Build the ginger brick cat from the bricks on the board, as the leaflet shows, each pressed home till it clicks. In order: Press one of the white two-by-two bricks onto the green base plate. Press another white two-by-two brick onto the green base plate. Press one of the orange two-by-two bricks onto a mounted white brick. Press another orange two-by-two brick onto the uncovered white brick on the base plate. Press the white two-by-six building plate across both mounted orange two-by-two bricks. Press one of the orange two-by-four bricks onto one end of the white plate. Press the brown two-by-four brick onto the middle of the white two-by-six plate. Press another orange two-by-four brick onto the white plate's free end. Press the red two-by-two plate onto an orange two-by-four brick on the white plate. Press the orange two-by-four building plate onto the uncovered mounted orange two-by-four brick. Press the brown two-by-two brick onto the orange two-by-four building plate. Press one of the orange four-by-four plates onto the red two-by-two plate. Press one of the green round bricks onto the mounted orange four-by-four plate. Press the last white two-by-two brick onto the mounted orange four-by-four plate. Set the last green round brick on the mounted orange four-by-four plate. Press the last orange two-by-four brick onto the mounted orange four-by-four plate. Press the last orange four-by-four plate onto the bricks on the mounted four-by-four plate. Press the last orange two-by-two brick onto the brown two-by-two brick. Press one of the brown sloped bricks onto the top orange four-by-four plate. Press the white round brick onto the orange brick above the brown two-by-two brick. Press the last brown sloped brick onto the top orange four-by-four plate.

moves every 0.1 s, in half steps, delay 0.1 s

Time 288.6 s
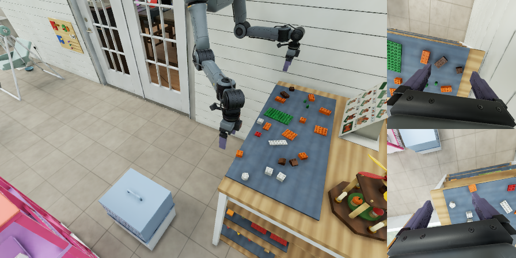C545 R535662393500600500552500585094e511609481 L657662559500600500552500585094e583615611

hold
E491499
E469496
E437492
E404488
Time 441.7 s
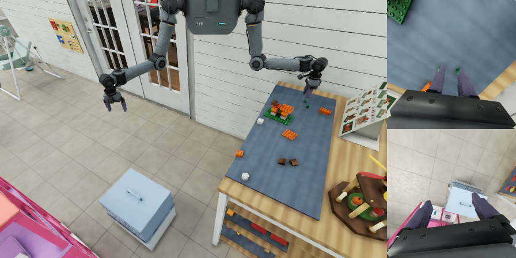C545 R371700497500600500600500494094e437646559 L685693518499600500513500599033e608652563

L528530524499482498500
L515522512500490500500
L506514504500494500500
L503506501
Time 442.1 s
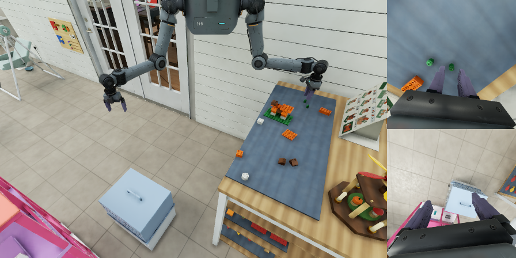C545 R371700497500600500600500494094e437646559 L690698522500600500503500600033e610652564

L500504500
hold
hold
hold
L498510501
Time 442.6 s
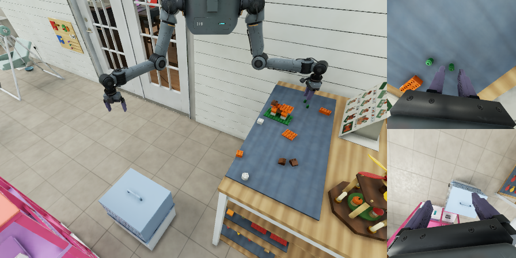C545 R371700497500600500600500494094e437646559 L690699522500600500503500600033e610652565

L497522499500498500500
L497532499
L500534500
L501526502
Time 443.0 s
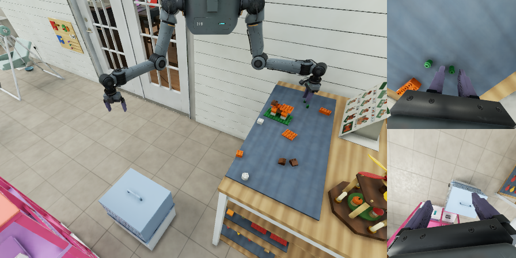C545 R371700497500600500600500494094e437646559 L689704522500600500502500600033e610652565

L500514500
hold
L500502500
L501500502500500500468
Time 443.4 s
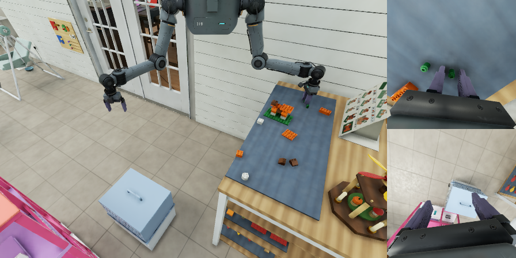C545 R371700497500600500600500494094e437646559 L689707522500600500502500600033e610652566

hold
L500500500
hold
hold
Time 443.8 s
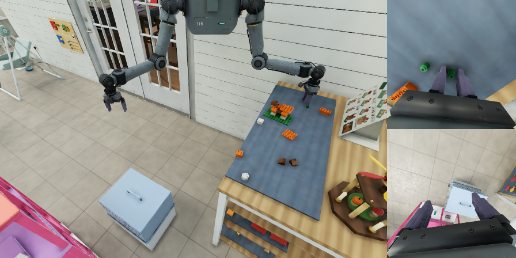C545 R371700497500600500600500494094e437646559 L689707522500600500502500600015e610652566

hold
L499496498
L497484497500492500500
L493470492500484500500
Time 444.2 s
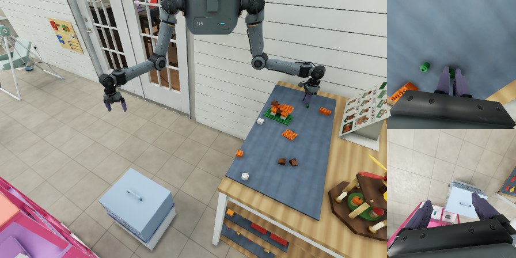C545 R371700497500600500600500494094e437646559 L689706522500600500501500600015e610652566

L479456478500476500500
L463448464500472500500
L450448450500472500500
L440454441500472500500
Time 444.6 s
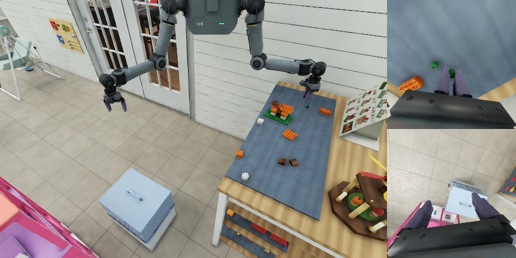C545 R371700497500600500600500494094e437646559 L683696516500600500483500598015e607652565

L436462436500470500500
L433468433501470502500
L433472433501470502500e492498484
L434474431500470500500
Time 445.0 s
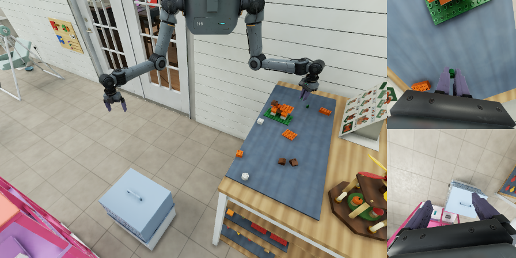C545 R371700498500600500600500494094e437646559 L669688502500600500461500592015e606652563

L432480431500472500500
L432482431498472501500
L432484431498470501500
L433488433500470500500
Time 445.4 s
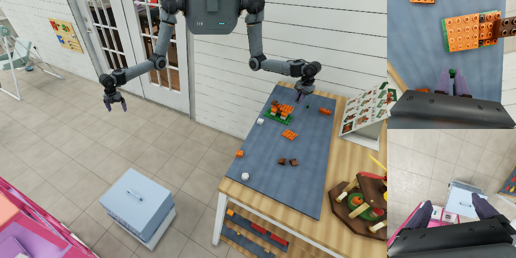C545 R371700498500600500600500494094e437646559 L654683487500600500441500581015e606651559

L442494440500470500500
L452498450498472501500
L463500464498478501500
L477504477500486500500
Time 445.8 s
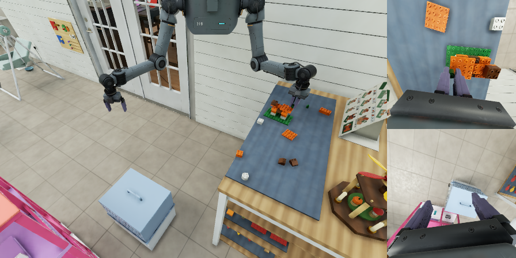C545 R371700497500600500600500494094e437646559 L642682474500600500425500566015e606650553

L490504489500492500500
hold
hold
hold
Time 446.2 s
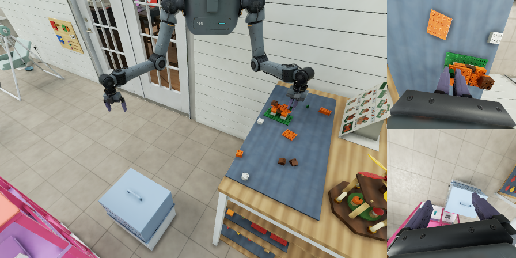C545 R371700497500600500600500494094e437646559 L640683472500600500422500562015e606650553

hold
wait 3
L500508500
L500516500
L498514501
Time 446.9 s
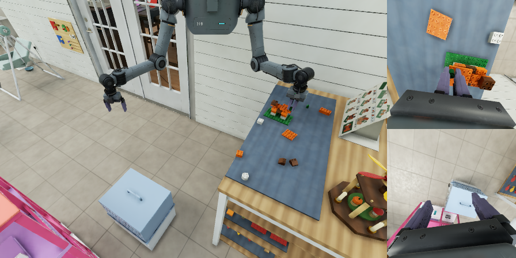C545 R371700497500600500600500494094e437646559 L640684472500600500422500562015e606650553

L500508500
L502504499
L502504499
L503504501
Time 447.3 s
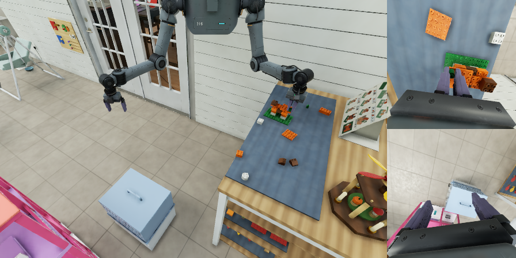C545 R371700497500600500600500494094e437646559 L640685472500600500422500562015e606650553

L501502504
hold
L499502503
L496502501
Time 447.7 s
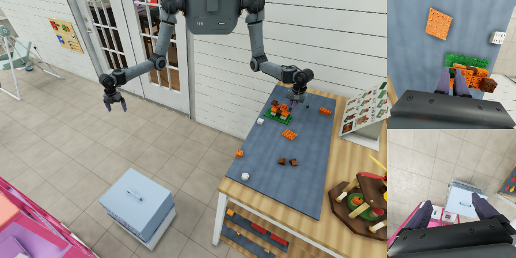C545 R371700497500600500600500494094e437646559 L640685472500600500422500562015e605650553

L496502500
L497502499
hold
L500502500
hold
